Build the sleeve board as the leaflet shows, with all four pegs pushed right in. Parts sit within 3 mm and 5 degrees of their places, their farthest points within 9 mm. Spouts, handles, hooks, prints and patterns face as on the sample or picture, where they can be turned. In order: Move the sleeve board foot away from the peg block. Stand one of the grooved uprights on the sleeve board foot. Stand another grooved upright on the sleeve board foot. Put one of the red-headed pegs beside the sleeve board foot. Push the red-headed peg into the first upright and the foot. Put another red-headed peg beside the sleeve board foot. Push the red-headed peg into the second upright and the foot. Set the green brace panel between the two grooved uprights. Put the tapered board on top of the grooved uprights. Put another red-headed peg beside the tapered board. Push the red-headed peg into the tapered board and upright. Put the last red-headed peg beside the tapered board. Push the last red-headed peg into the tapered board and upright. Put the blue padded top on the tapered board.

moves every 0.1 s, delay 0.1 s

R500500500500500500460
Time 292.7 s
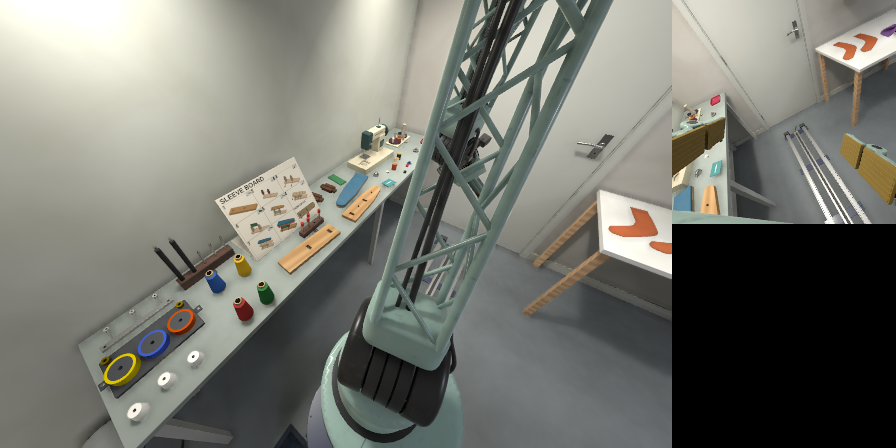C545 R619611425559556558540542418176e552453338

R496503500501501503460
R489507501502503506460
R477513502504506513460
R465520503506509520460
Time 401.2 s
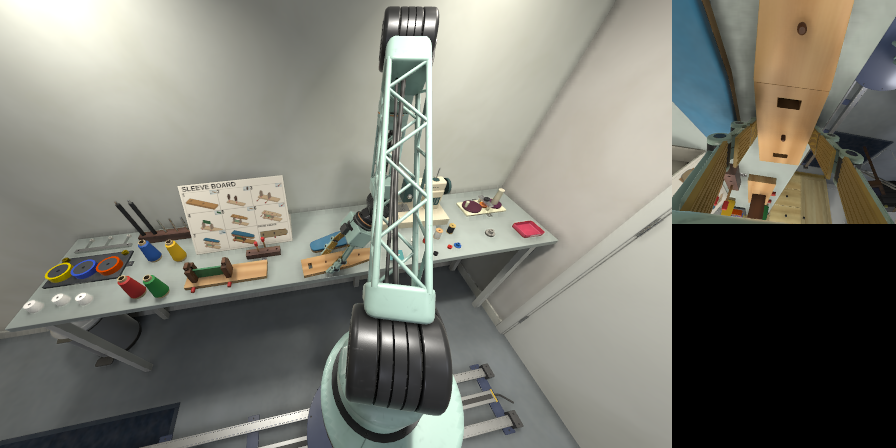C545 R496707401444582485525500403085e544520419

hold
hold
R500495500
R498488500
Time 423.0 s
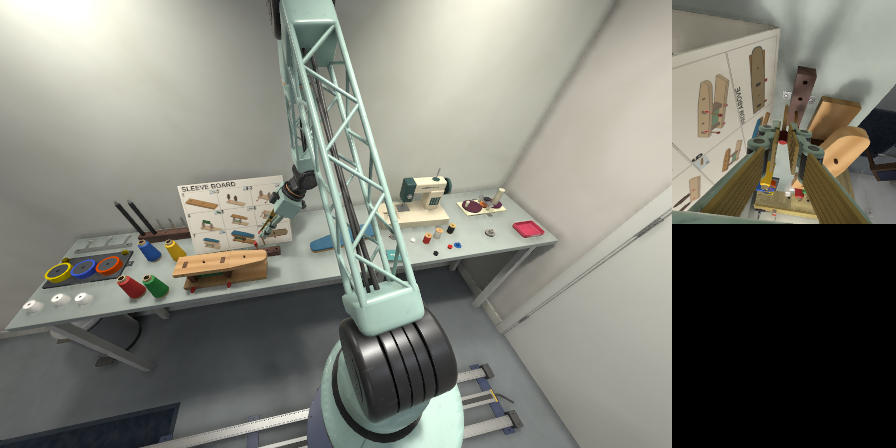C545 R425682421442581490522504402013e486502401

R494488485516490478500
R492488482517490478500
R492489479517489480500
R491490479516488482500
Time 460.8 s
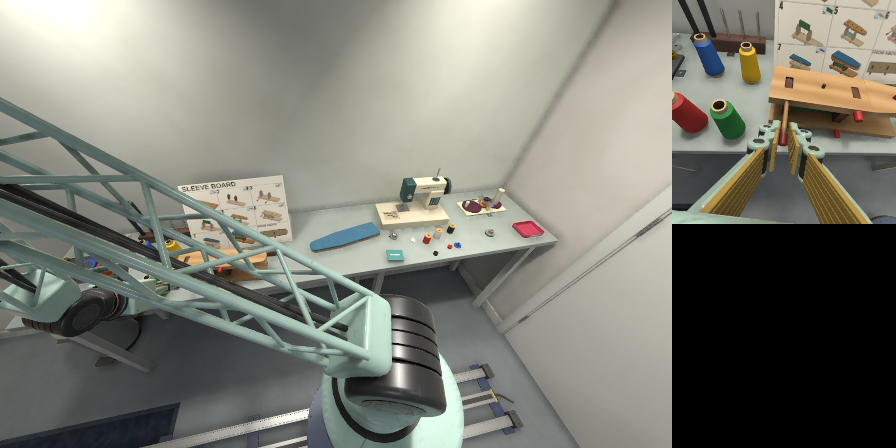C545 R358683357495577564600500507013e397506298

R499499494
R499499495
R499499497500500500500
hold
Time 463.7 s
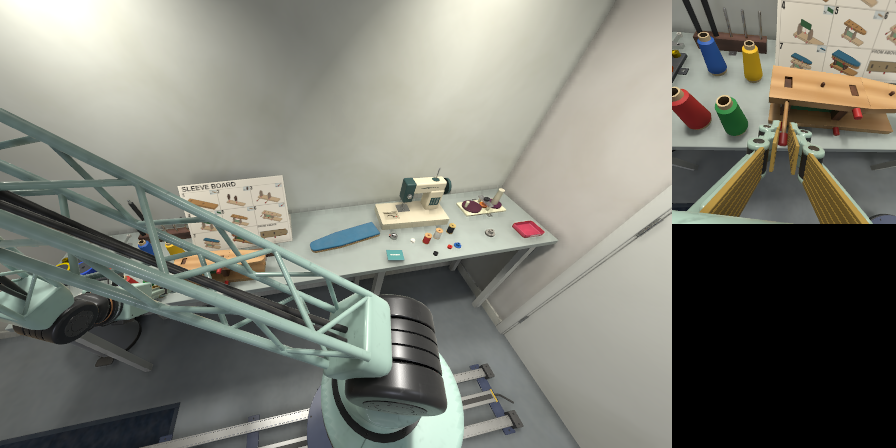C545 R357683355496576565600500507013e396506296

hold
R500500499499499500500
R501501499499498500500
R501501501
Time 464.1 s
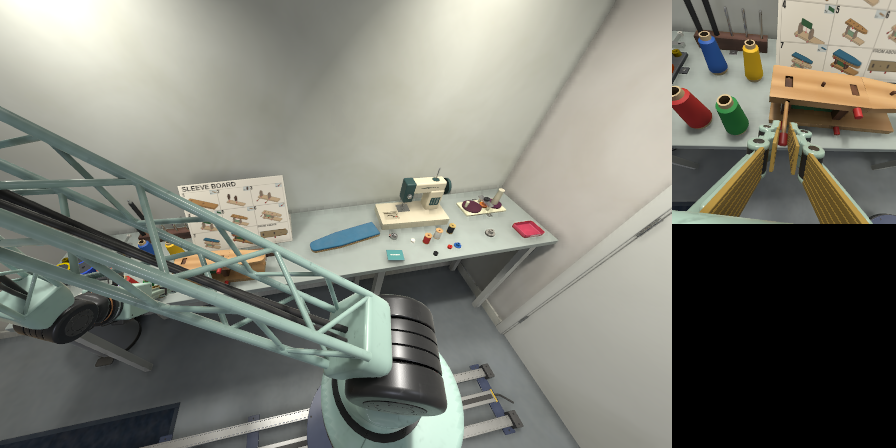C545 R357683354495576564600500508013e396506296

R501501503
R500500504
R499499505
R498500506500502500500
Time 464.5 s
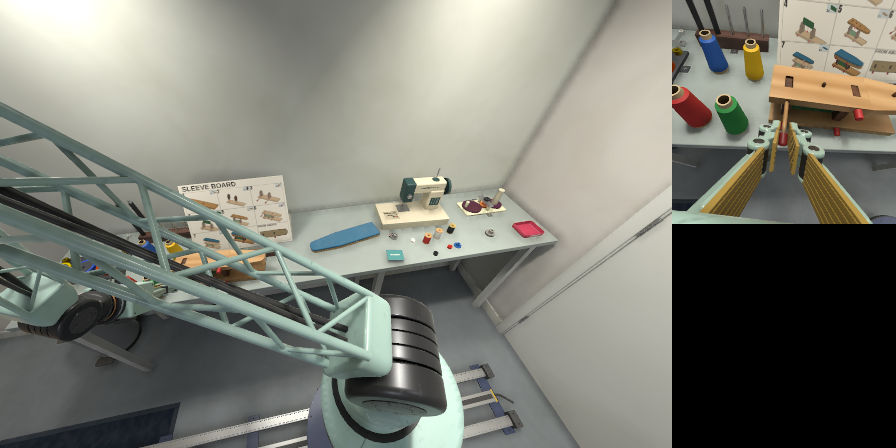C545 R358684355494577564600500509013e397505297

R498500506500503500500
R499500502501501500500
R501500498501498500500
hold
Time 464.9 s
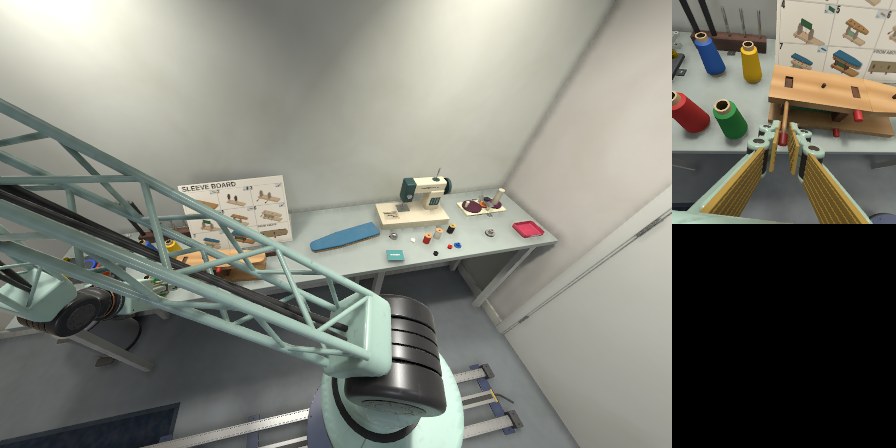C545 R357683357496577563600500507013e397506298

hold
hold
R499500498500501500500
R499499496
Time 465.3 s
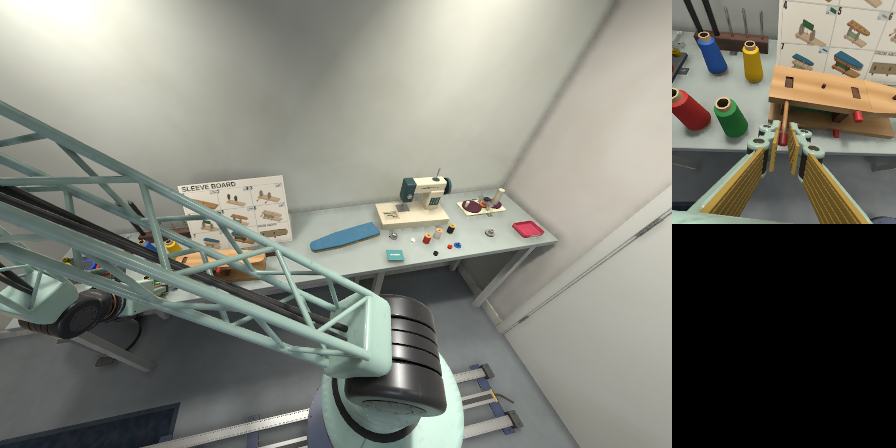C545 R357684357495577564600500509013e396506298

R498499495
R498499495500500500500
hold
hold
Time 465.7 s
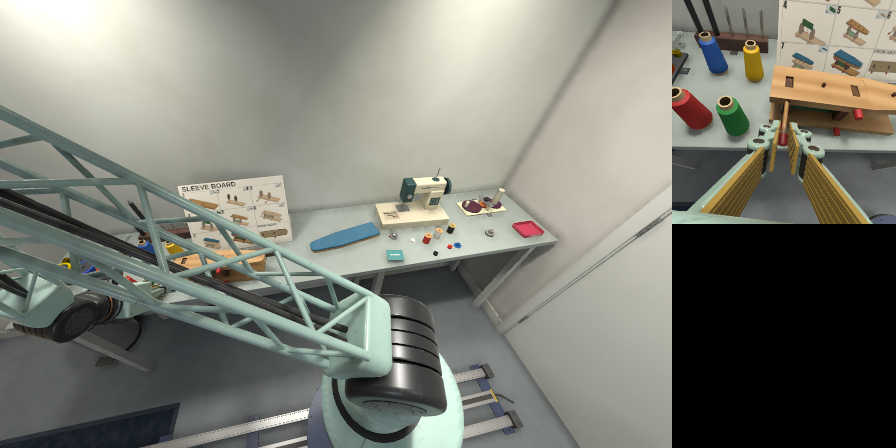C545 R357683355495577564600500508013e396506296

hold
R501500500
R502499501
R501499502
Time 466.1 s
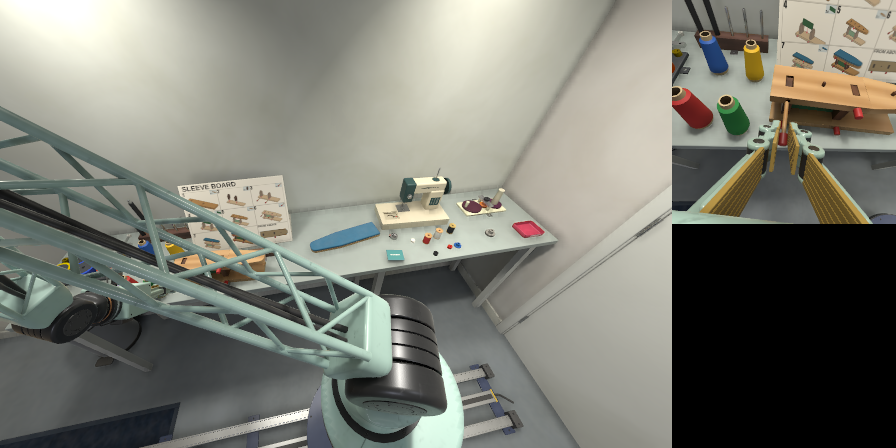C545 R357683355495577564600500508013e396506296

R500500503
R499500504
R499500506
R499500507500501500500
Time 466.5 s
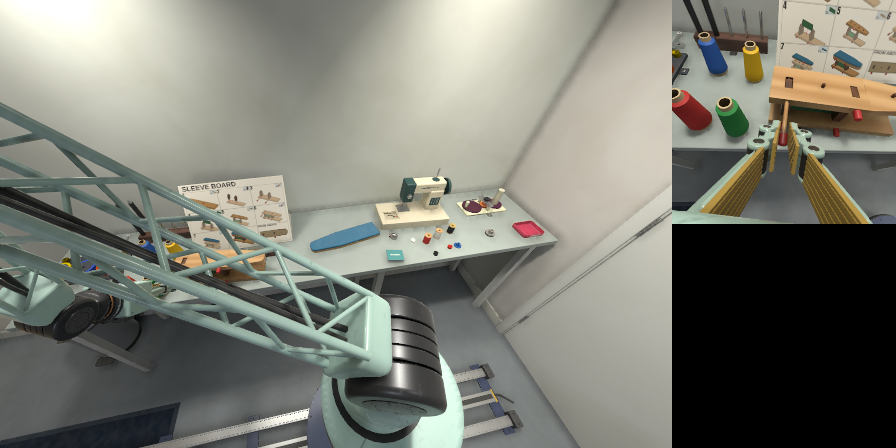C545 R357683356495577564600500508013e396506297

R498500506500503500500
R499500501500501500500
R501500497501499500500
R502500497501498501500
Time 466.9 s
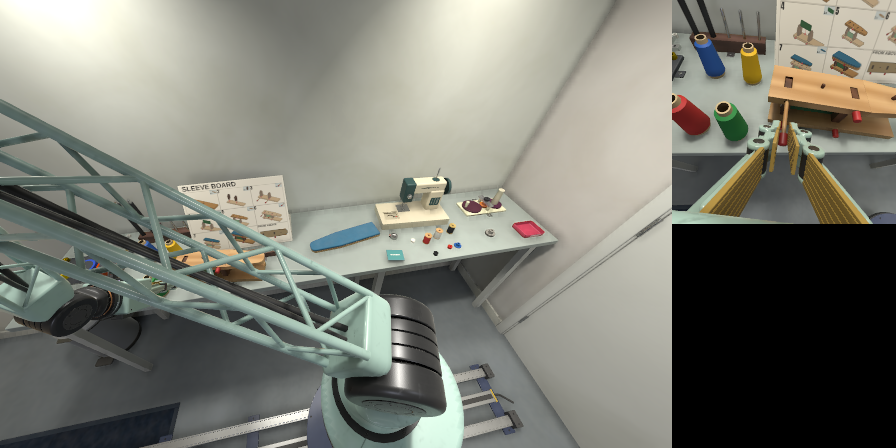C545 R356683357497577564600500506013e396506298

hold
hold
hold
R498500499500501500500
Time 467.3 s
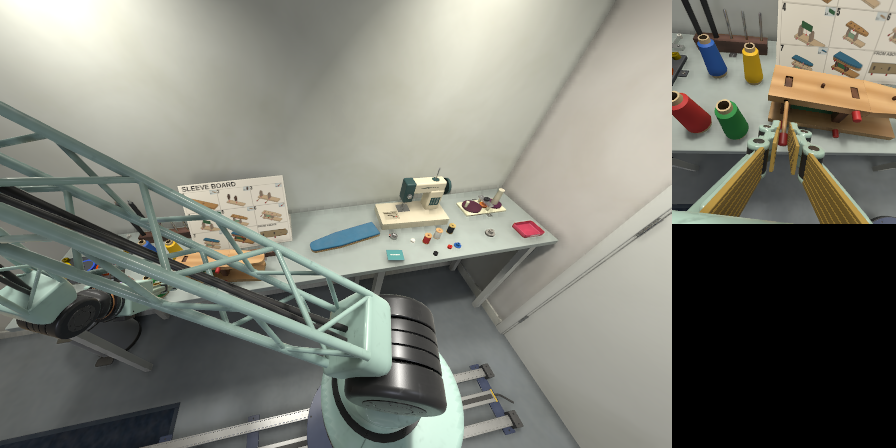C545 R357683357495576564600500507013e396506298

R497500498500502500500
R496500497500503499500
R496501498
R498501499500501500500
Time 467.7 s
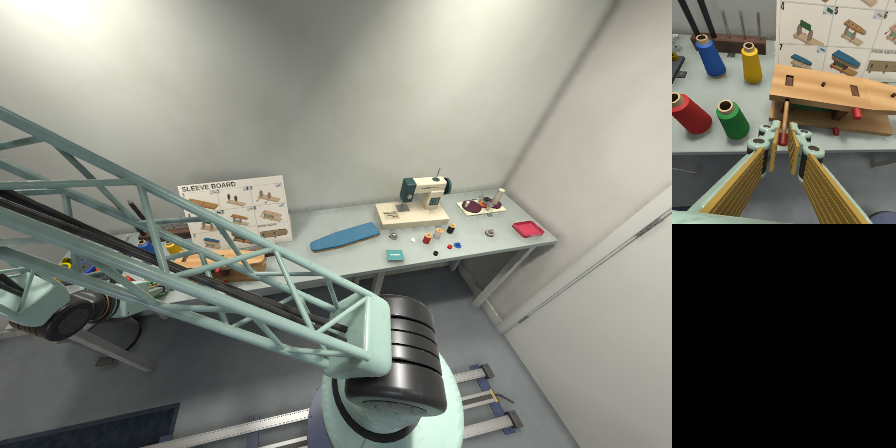C545 R355683356498576564600499504013e396507297

R499500499
hold
hold
R500500503
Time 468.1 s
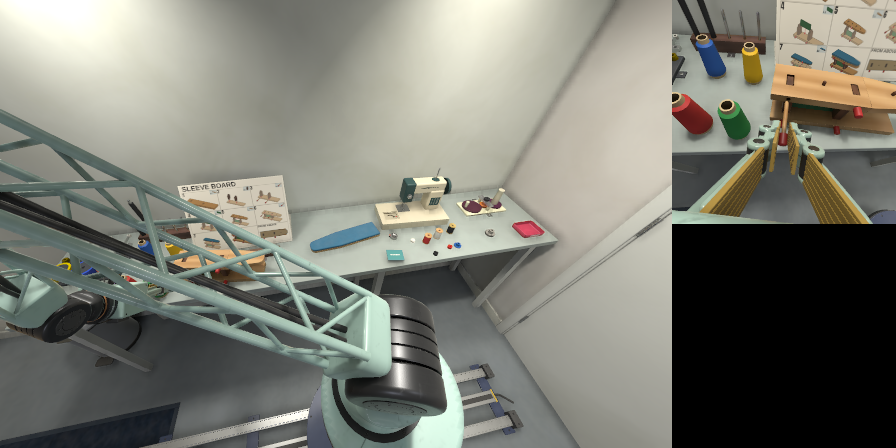C545 R355683356498576564600500504013e395507296

R500499505499501500500
R500499505
R500499504
R500500505
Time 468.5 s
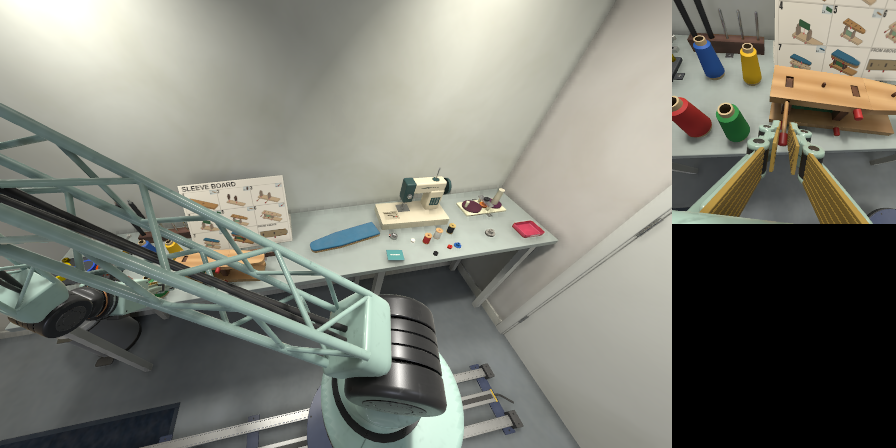C545 R355683357498577564600500503013e396507298

R500500506
R499500506501502500500
R498500505501503500500
R499501501501501500500
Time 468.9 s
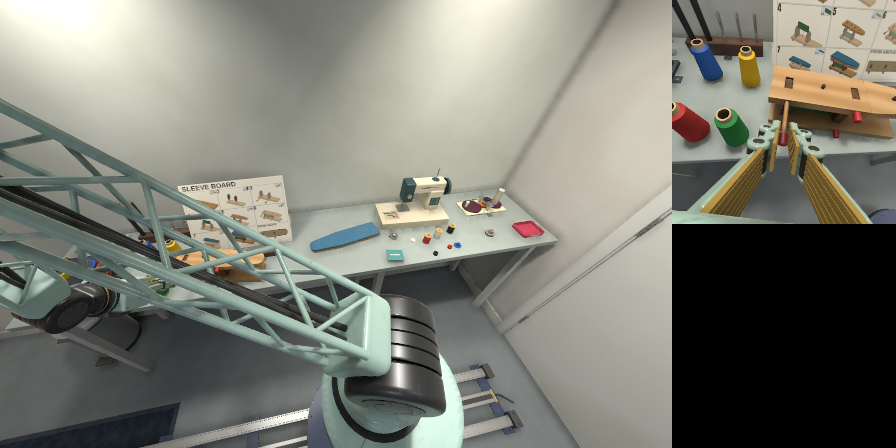C545 R354683360499577564600500501013e396507299

R501500498500499501500
R501499497500498501500
hold
hold
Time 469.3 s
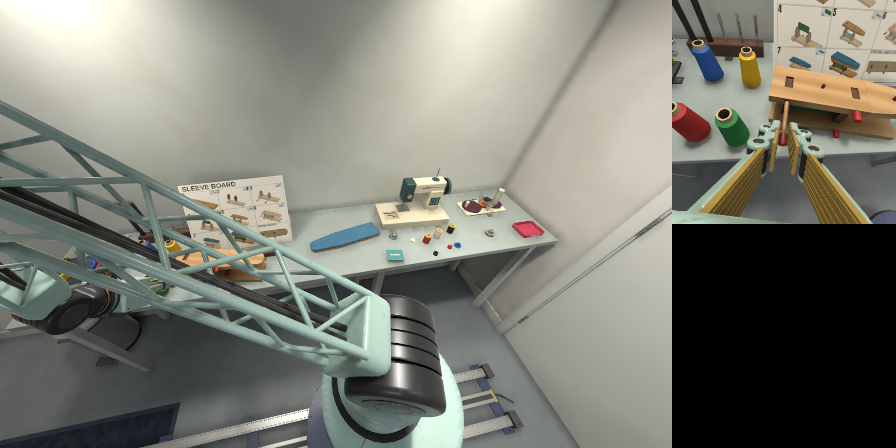C545 R355683359498577564600501502013e396507299

hold
R498501499500501500500
R497501498500502500500
R496500497500503499500
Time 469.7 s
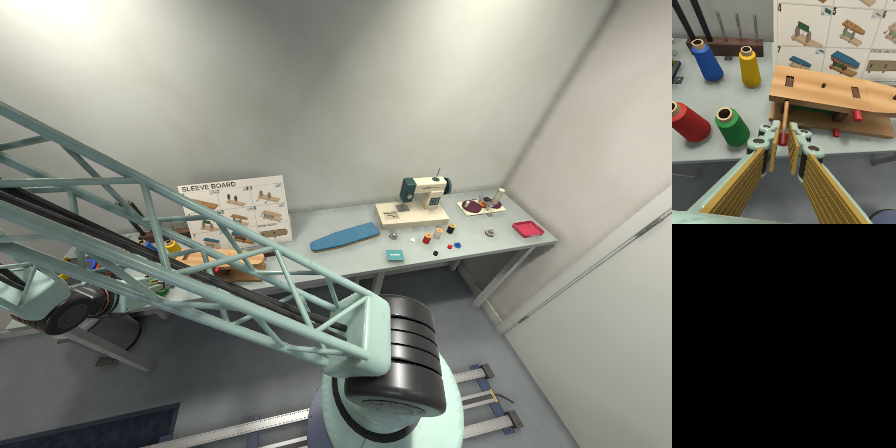C545 R354683359499577564600500501013e395507299

R496500497
R498501498500501500500
hold
hold
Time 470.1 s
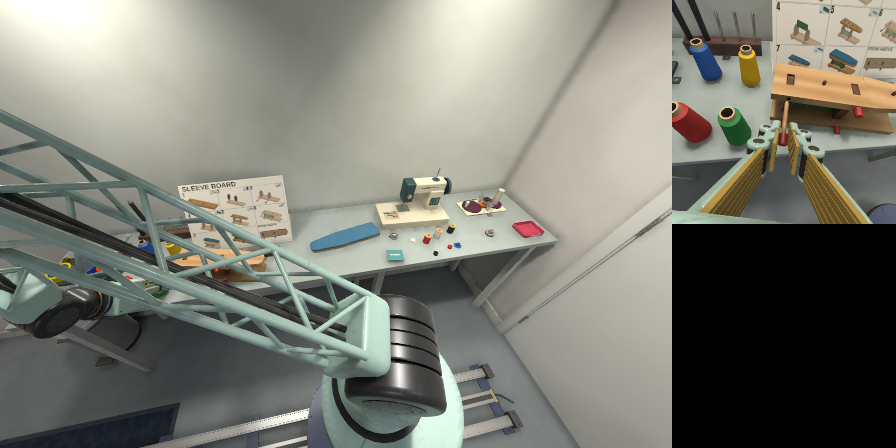C545 R353683358501577564600500498013e395509298

hold
R501498502496500500500
R502496503493500500500
R502497503
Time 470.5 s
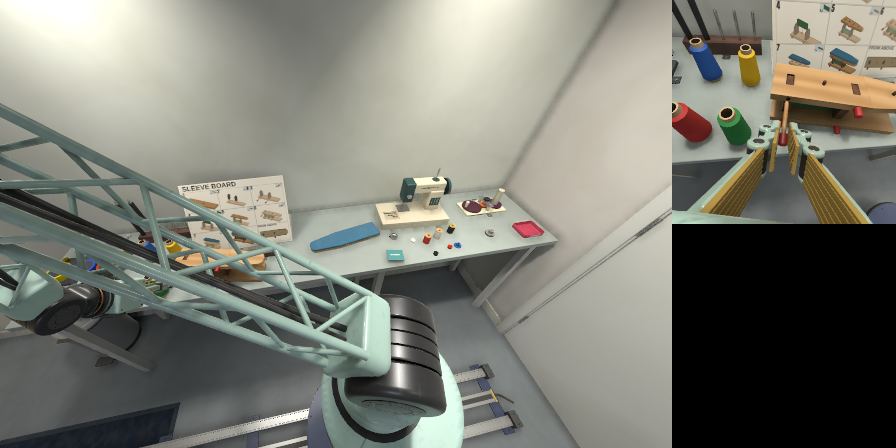C545 R353683359501578562600500498013e395508299

R500499502
R500501503
R501500504
R500500504
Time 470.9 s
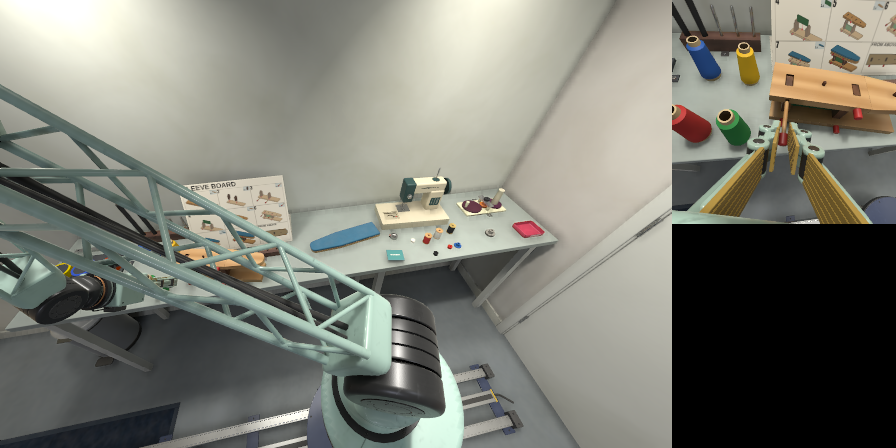C545 R354682359501581559600500498013e398505302

R500500504
R500500503
R500500503500500501500
R501500503500501506500
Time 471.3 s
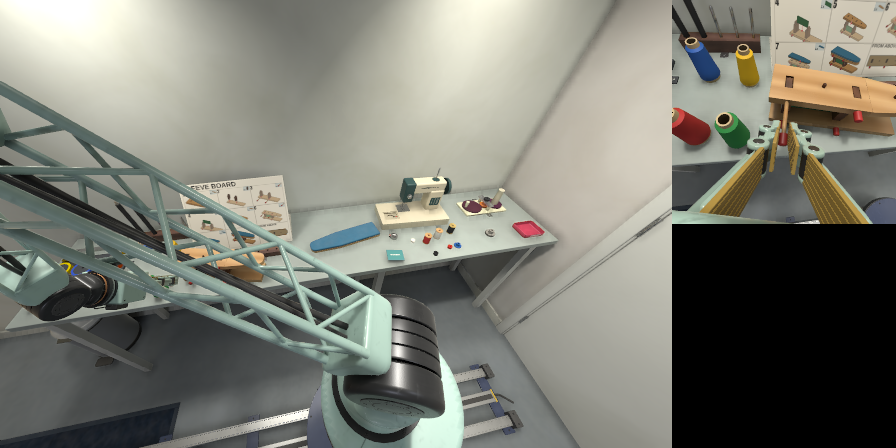C545 R354682361501581559600500499013e398505303

R501501502501501509500
R500502501502500502500
R498503500503501492500
R496502501501502486500
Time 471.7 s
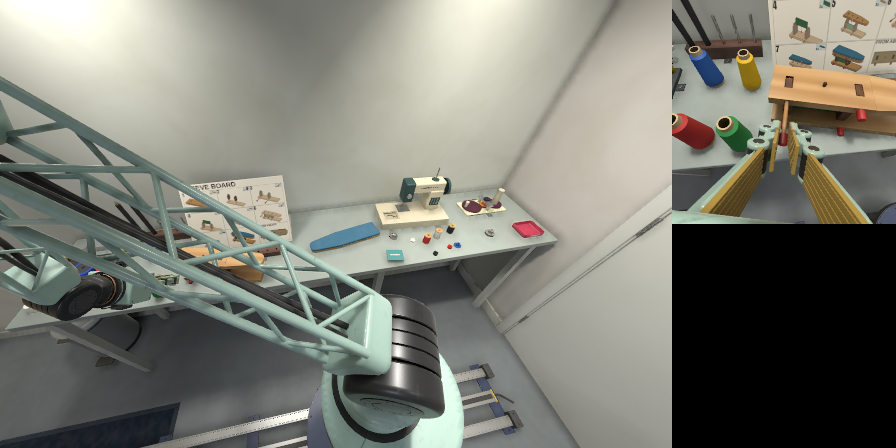C545 R354683362497579561600505498013e398505304

R496500501498501487500
R498498503495500498500
R501497503496500510500
R504499502500500515500
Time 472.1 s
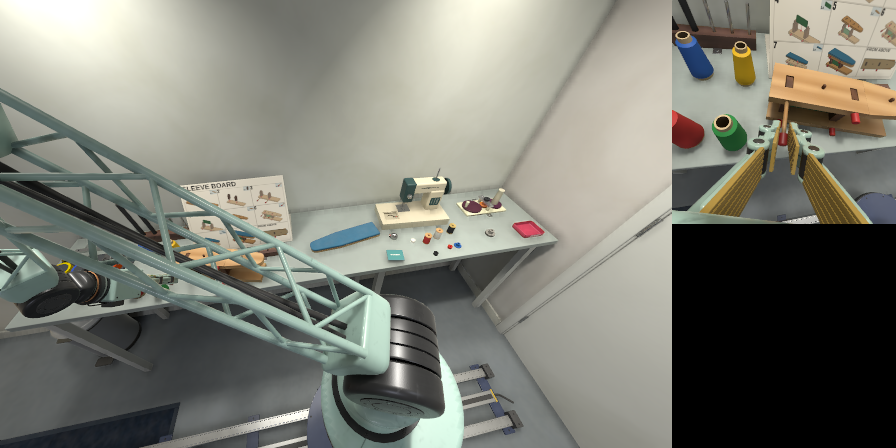C545 R353683363507581558600494496013e396508304

R504501500503500513500
R500502500502501502500
R498501500500501491500
R498500500499501491500
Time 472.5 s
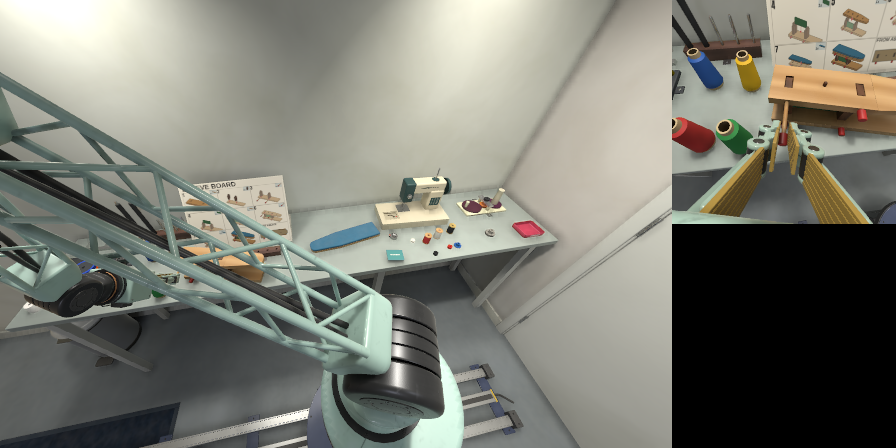C545 R353683363497580559600506496013e398505305

R499500499
hold
hold
hold
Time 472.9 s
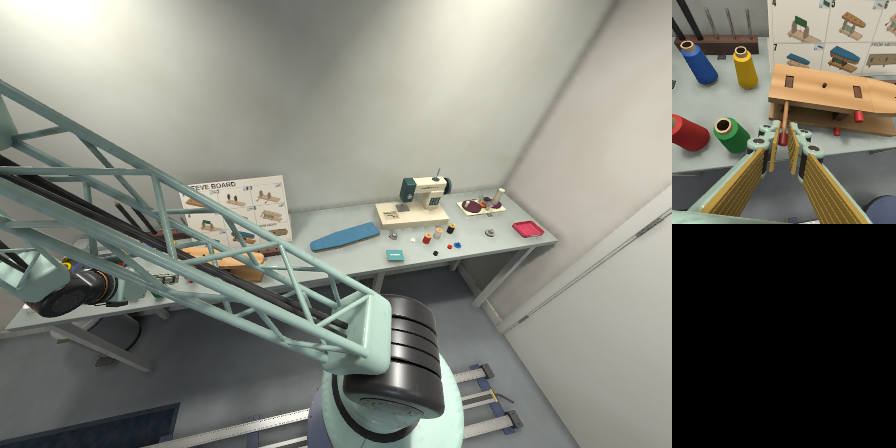C545 R353683363502581559600500496013e397506304

R500500500500500499514
hold
hold
hold
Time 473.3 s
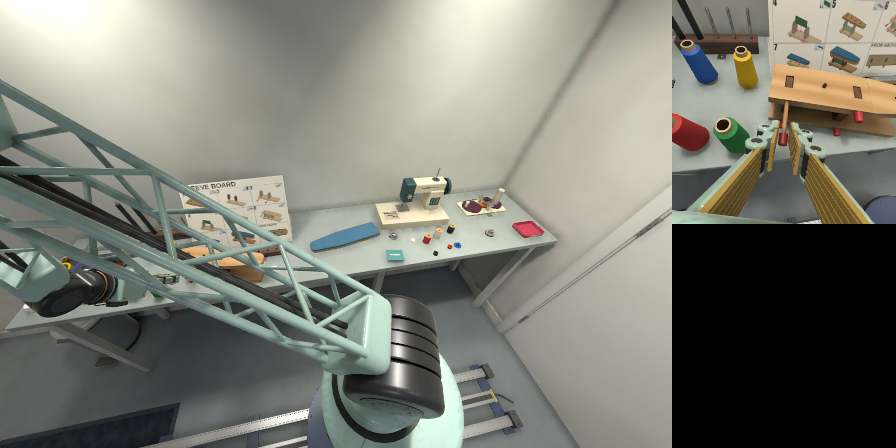C545 R353683363503581559600500496024e397506304

hold
hold
R500497500
R500493500
R500486500
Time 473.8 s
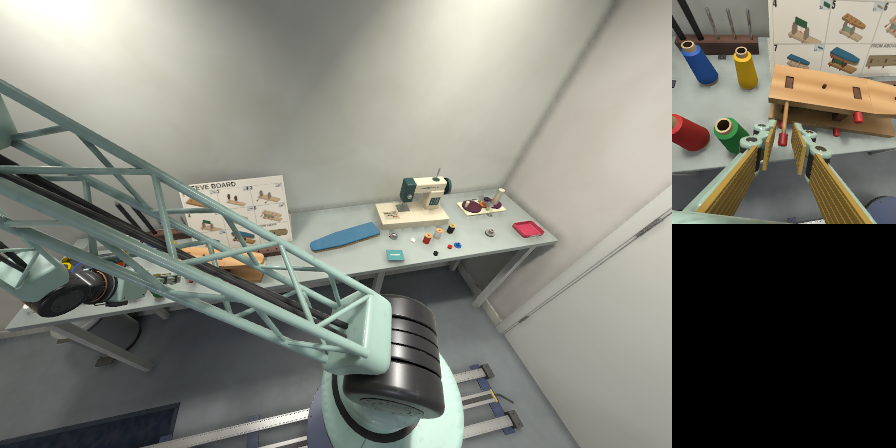C545 R353682363502581559600500496027e397506304

R500479500
R500476500
R500481500
R500490500
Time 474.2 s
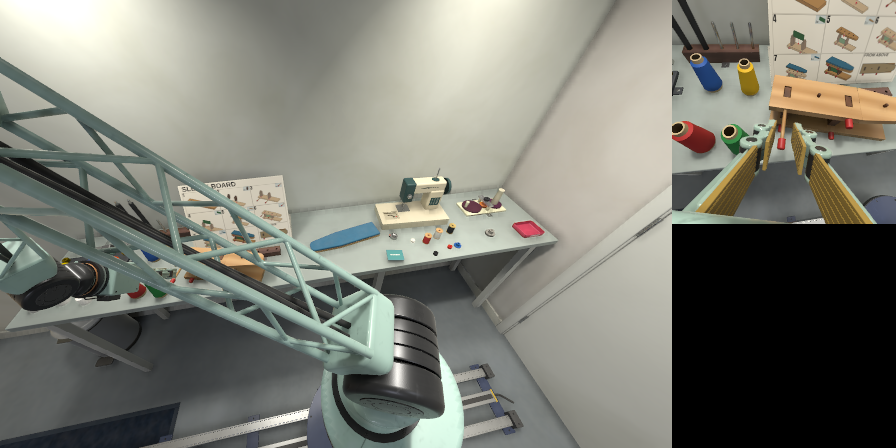C545 R353673363502581559600500496027e402500303

R499496500
hold
hold
hold
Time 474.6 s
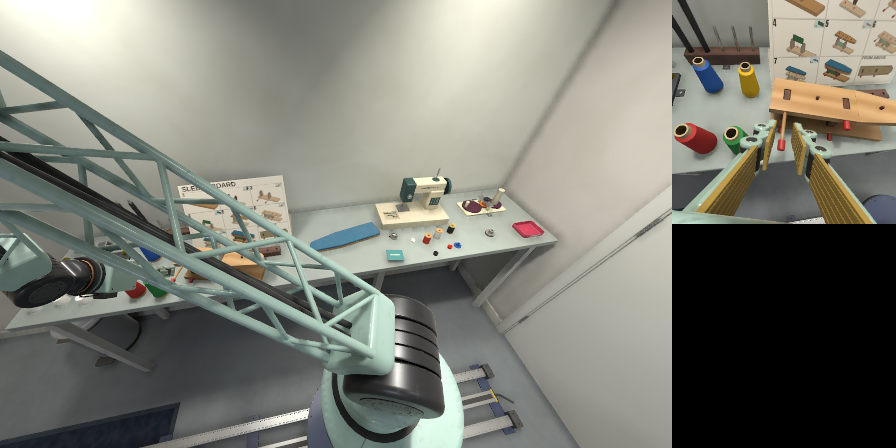C545 R353672363502581559600500496027e404498303

R501500502498504504540
R501501505495508508540
R501501509491514514540
R501501511487519520540
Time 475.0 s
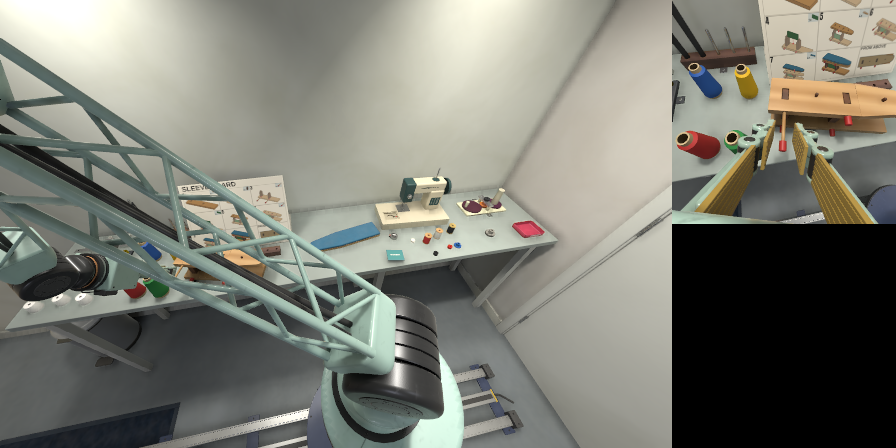C545 R353672364501583555599507488038e405497305

R501500513483523523540
R502500513481524523540
R501501513481526523540
R501500513480527523540
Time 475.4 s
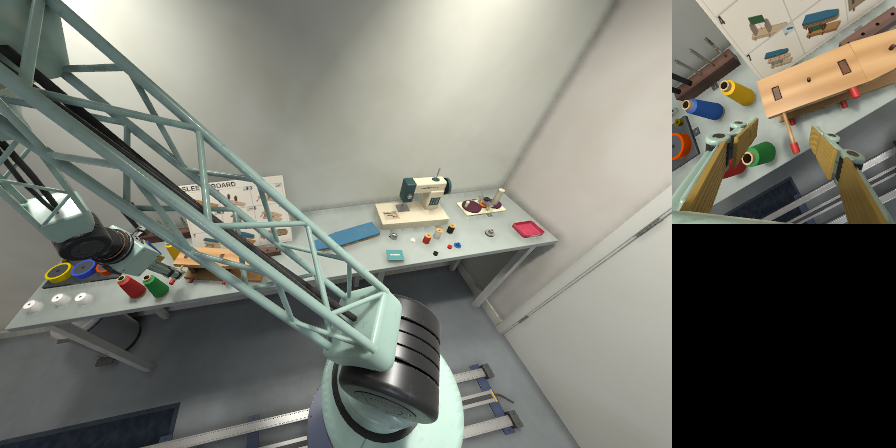C545 R353672370488592537581531450095e414491318

R502502513480526521540
R501503513480526520540
R501504511482522517540
R501505509485518513530
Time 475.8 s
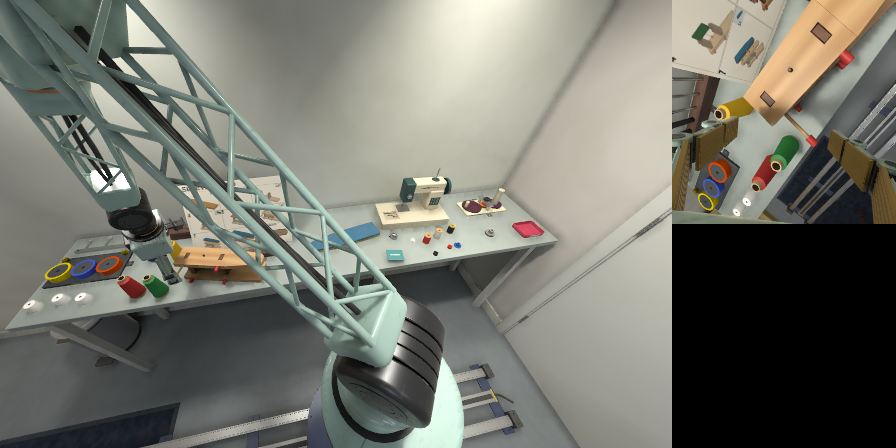C545 R353673374473594520548532418145e424488333

R501506508486516511500
R500509509485518511500
R500512512482521513500
R500512511483519512500
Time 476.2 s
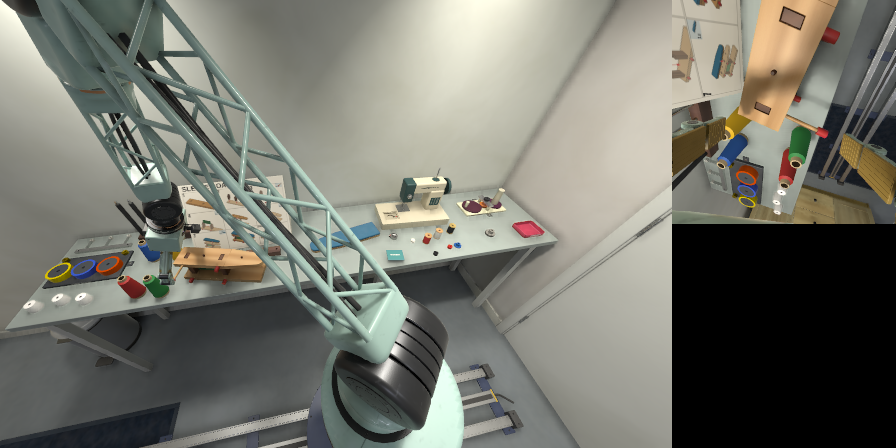C545 R353676379459591508514515402175e427490344

R500509509488513509500
R500505504494507505500
hold
hold
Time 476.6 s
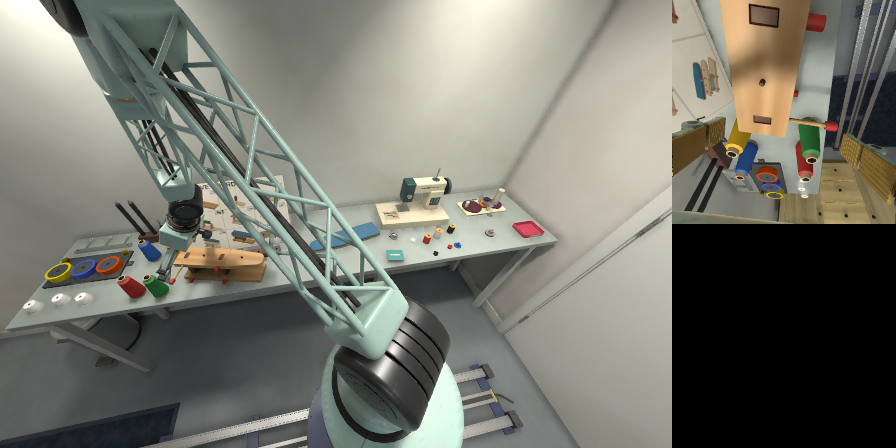C545 R354680382450587503495500400175e429496354

R500499499500500500500
hold
R500500500500500500487
R496502497502499500500
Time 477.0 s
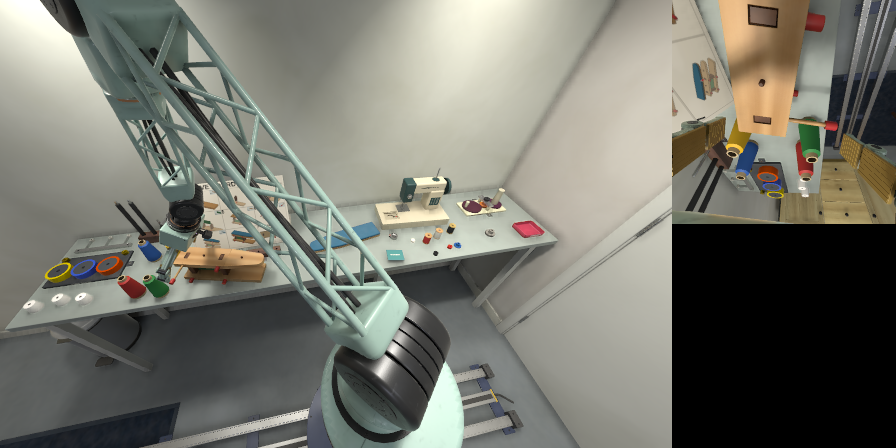C545 R353679382450587503495500400175e429496354

R490505491505499500500
R490509490506500499500
R496512496505500499500
R500514500503500500500
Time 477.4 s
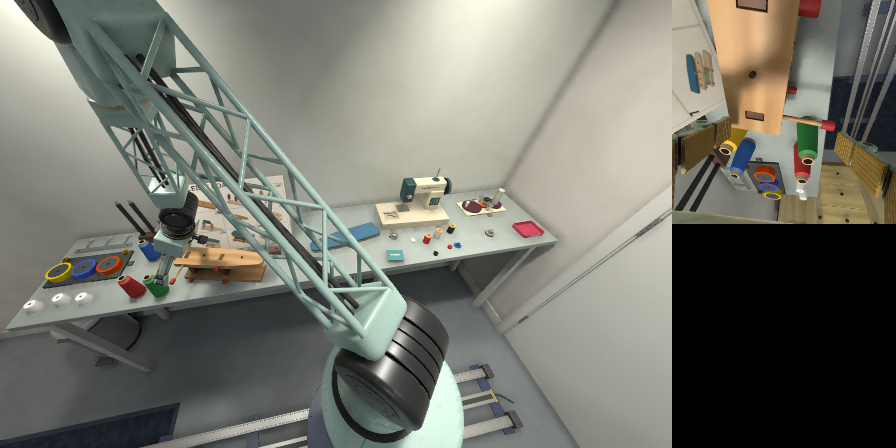C545 R350682379451587508496506400162e425497351

R501513501
R500511501499500500500
R501511500495501500500
R501511499494501500500
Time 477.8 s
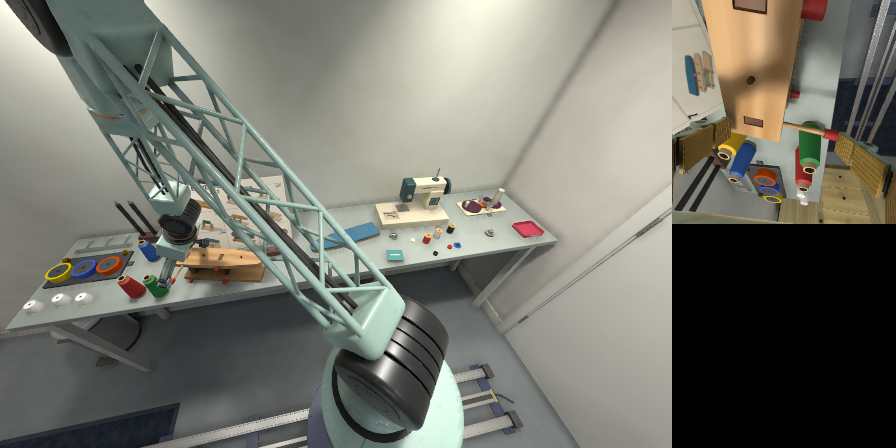C545 R350686380450586510496509400163e421501352

hold
R502511497
hold
R502510497494501500483
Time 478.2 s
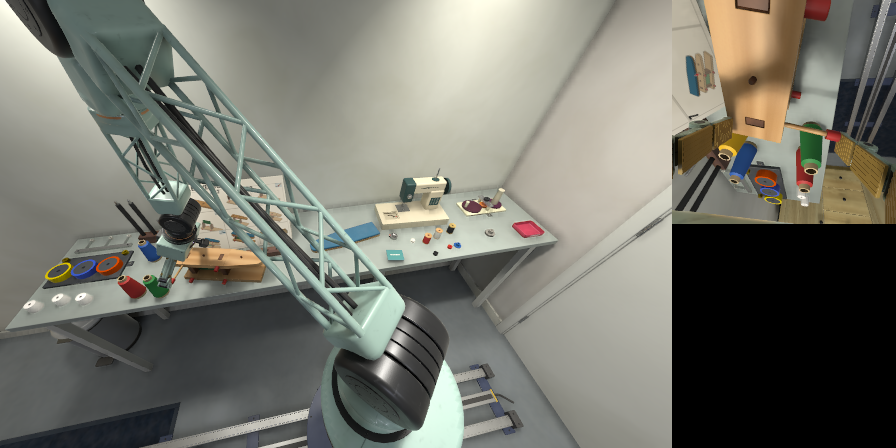C545 R350686381450586510496509400163e421501352

R502509496
R503508496
R503507496
hold
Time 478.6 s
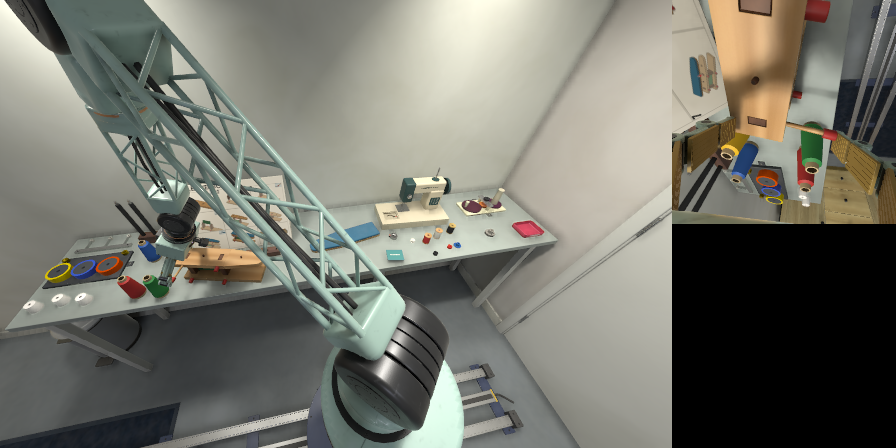C545 R350685381451587511495510401150e422500351

hold
hold
hold
hold
R499508499497500501508
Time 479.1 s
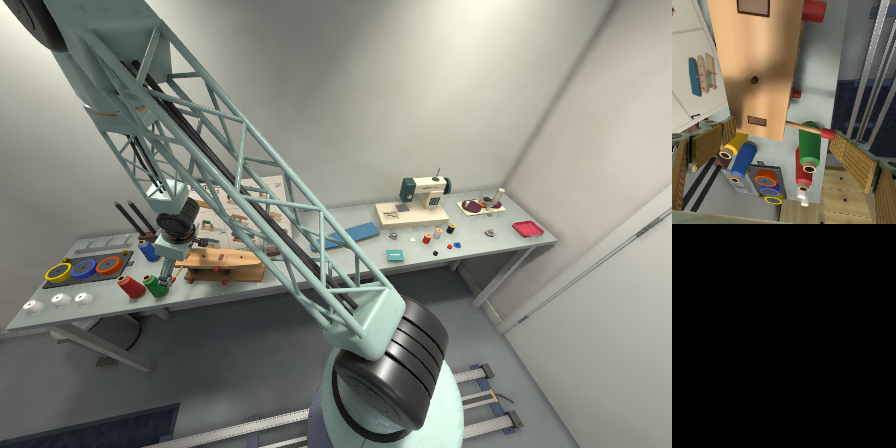C545 R351685380451587510496509401149e422499350

R499504499501500501500
R498499499500500501500
R500495499499501501500
R501496500
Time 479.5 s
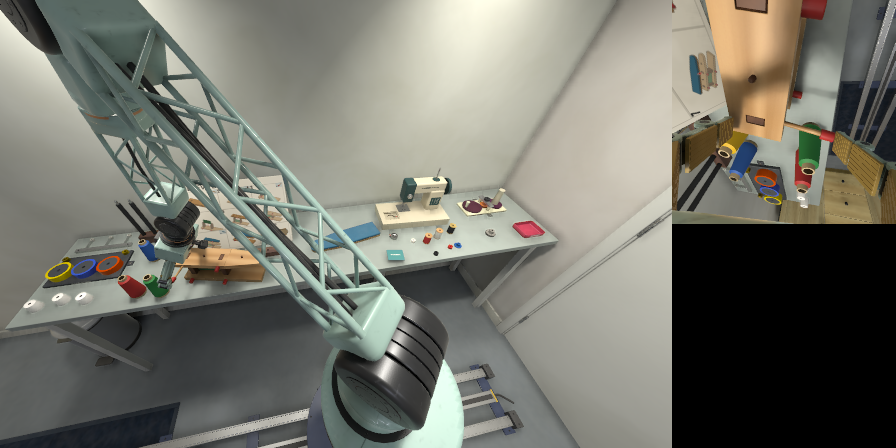C545 R351685380451586513496513401157e421499349

hold
R500500500
hold
R500500500499500500514
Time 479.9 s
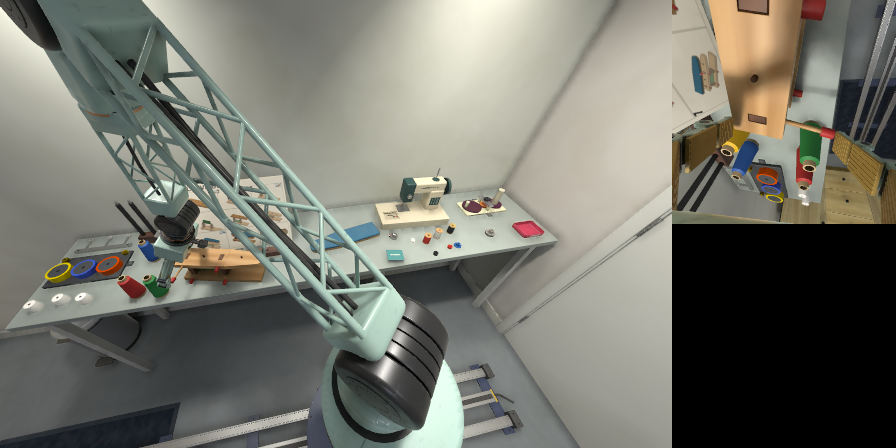C545 R351684380450586513495512401157e422499349

hold
hold
hold
hold
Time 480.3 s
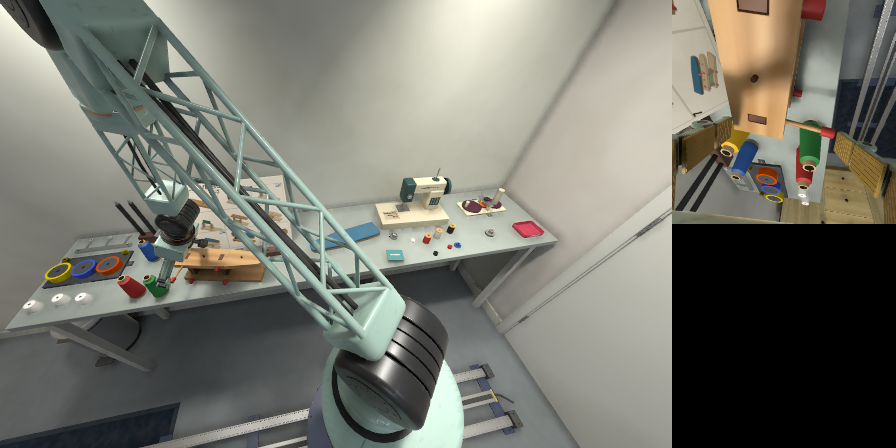C545 R351684380450586512495511401167e422499349

hold
hold
R499498501497499500500
R499495503494499500500
R500494505492499500500
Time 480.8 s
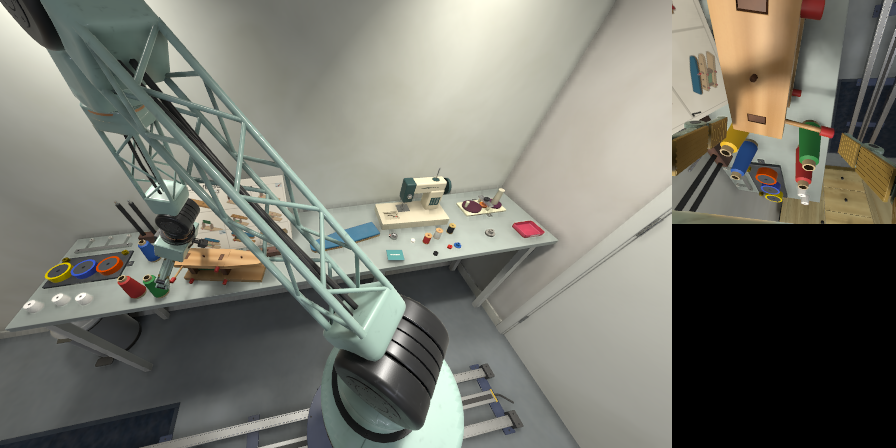C545 R351684380450586511496510401171e423498350

R501495505492499500500
R501500504495499500500
R501505501
R500510500
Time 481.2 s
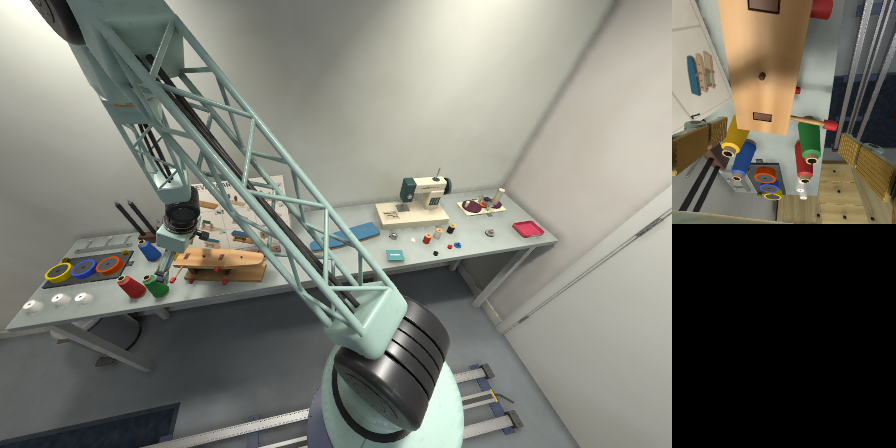C545 R350682382451587502496501400171e426498354

R500514501
R499513500
R499510500
hold
